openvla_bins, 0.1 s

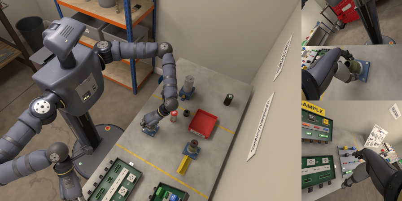R -278 372 846, 0 59 81, 35 76 -55, 96, tips 15 -12 123, 21 106 124, 4 106 125, -13 107 122, -28 104 102. L 0 137 1229, 0 58 81, 98 -16 12, 50, tips 15 -14 125, 24 -79 126, 6 -79 126, -10 -40 60, -21 -39 55. Base. Camera 1141, 0 -59 -81

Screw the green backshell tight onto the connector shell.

128 128 128 128 128 128 255 128 128 128 128 128 128 128 128 128 128 128 128 128 128 128 128 128 128 128 105 96 131 128 128 128 128 128 128 128 128 128 128 128 128 128 128 129 128 128 128
